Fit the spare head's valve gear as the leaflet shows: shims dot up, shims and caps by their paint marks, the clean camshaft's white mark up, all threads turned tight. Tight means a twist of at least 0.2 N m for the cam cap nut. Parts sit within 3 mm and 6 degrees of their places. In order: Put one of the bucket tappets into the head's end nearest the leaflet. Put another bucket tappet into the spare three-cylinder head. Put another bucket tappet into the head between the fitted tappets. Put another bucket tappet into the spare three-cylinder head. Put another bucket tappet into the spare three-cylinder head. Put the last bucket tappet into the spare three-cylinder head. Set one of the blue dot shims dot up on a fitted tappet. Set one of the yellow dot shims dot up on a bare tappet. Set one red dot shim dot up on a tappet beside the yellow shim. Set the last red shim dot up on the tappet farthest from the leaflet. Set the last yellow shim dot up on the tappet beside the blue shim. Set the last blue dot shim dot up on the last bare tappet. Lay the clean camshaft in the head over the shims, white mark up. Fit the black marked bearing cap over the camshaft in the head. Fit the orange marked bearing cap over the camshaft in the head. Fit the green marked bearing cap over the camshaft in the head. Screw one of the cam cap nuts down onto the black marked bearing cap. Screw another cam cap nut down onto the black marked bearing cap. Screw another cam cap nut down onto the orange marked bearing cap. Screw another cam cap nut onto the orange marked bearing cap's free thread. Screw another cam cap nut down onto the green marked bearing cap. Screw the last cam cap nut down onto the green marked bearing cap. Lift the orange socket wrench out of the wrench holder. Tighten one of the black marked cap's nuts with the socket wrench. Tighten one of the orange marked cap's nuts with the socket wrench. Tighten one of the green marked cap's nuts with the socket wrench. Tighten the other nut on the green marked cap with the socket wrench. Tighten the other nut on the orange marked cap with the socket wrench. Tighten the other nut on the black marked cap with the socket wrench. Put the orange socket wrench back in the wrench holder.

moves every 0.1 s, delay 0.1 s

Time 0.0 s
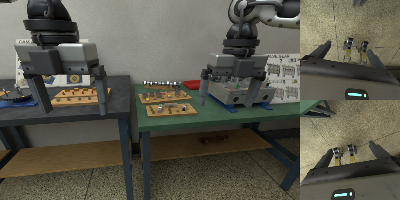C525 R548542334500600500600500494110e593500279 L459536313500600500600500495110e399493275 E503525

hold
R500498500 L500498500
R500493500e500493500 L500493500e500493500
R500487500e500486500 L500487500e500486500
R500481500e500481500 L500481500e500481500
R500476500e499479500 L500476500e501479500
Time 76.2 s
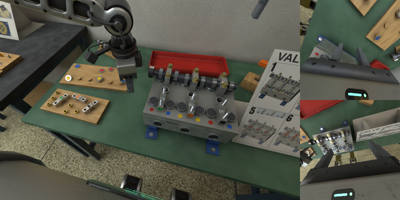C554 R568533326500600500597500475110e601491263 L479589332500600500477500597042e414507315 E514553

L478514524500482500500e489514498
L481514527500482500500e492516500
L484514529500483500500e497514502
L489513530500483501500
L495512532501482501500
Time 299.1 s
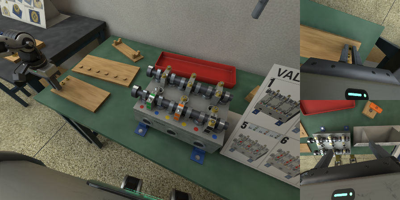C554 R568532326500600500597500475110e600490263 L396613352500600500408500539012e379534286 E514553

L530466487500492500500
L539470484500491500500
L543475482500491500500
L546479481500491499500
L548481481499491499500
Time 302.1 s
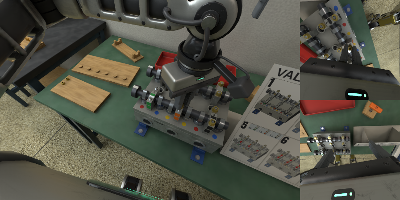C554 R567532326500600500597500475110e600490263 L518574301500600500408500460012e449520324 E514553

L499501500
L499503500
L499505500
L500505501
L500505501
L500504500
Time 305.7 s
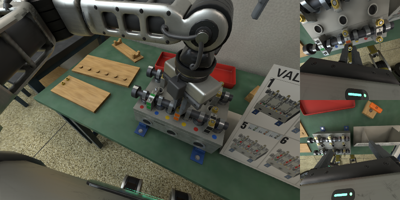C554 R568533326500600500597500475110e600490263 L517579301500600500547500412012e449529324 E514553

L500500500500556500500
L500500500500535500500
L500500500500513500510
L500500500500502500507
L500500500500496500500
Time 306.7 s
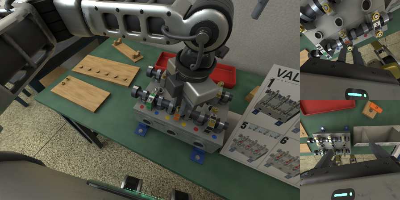C554 R568533326500600500597500475110e600490263 L518579301500600500549500413019e449529324 E514553

L500500500500441500500e499496500
L500500500500441500500
L500500500500441500500
L500500500500441500500
L500500500500441500500
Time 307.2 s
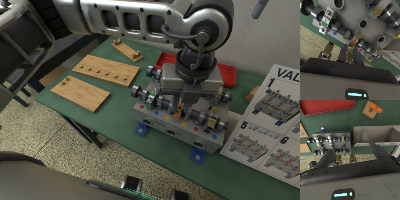C554 R568533326500600500597500475110e600490263 L518578301500600500600500503019e449528324 E514553

L500500500500442500500
L500500500500442500500
L500500500500441500500
L500500500500441500500e499496500
L500500500500441500500
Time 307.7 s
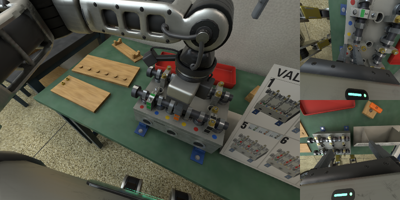C554 R568533326500600500597500475110e600490263 L518578301500600500543501590019e449527324 E514553

L500500500501441500500
L500500500500441500500
L500500500500442499500
L500500500500442500500
L500500500500441500500
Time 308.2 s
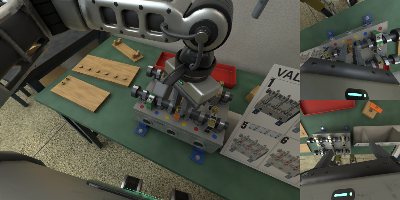C554 R567532326500600500597500475110e600490263 L517578301500600500440500580019e449526324 E514553

L500500500500441500500e499495500
L499500500500441500500
L500500500500441500500
L500500500500445500500
L500500500500466500500
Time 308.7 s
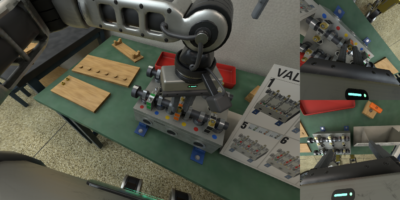C554 R567533326500600500597500475110e600490263 L517579301500600500401500484019e449524324 E514553

L500500500500488500500
L500500500500498500500
hold
L500500500500500500489
hold
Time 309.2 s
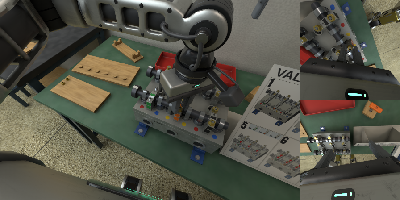C554 R568533326500600500597500475110e600490263 L517579301500600500407500464019e449523324 E514553

hold
hold
L500500500500504500500
L500500500500525500500
L500500500500546500500
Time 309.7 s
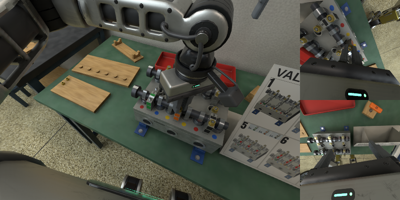C554 R568533326500600500597500475110e600490263 L517579301500600500404500471012e449523324 E514553

L500500500500556500500
L500500500500558500500
L500500500500559500500
L500500500500559500500
L500500500500559500500
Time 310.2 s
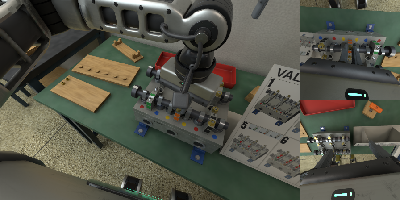C554 R568533326500600500597500475110e600490263 L517579301500600500427500568012e449525324 E514553

L500500500500559500500
L500500500500559500500
L500500500500558500500
L500500500501558500500
L500500500501559500500
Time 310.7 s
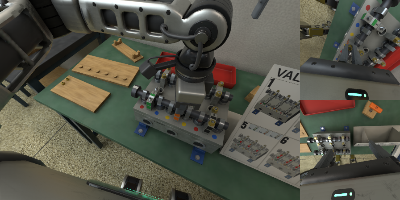C554 R568533326500600500597500475110e600490263 L517579301500600500526500597012e449527324 E514553

L500500500500559500500
L500500500500559500500
L500500500500559500500
L500500500500559500500
L500500500500559500500
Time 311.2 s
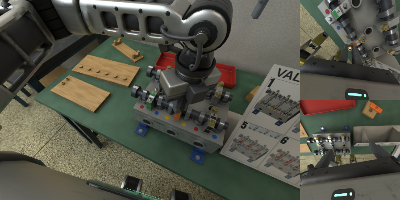C554 R568533326500600500597500475110e600490263 L517579301500600500598500521012e449528324 E514553

L500500500500559500500
L500500500500558500500
L500500500500558500500
L500500500501559500500
L500500500501559500500
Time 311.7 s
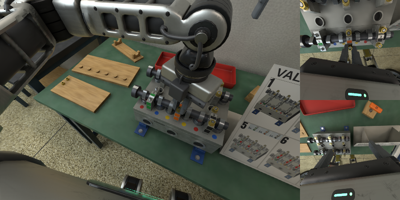C554 R568533326500600500597500475110e600490263 L517579301500600499564500423012e449529324 E514553

L500500500500559500500
L500500500500555501500
L500500500500535500500
L500500500500513500510
L500500500500502500507
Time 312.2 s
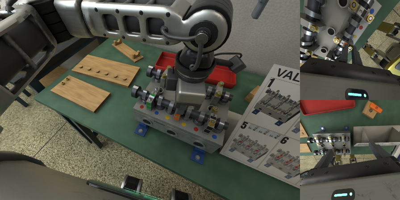C554 R568533326500600500597500475110e600490263 L517579301500600500484500401012e449530324 E514553

hold
hold
L500500500500496500500
L500500500500476500500e500496501
L500500500500454500500
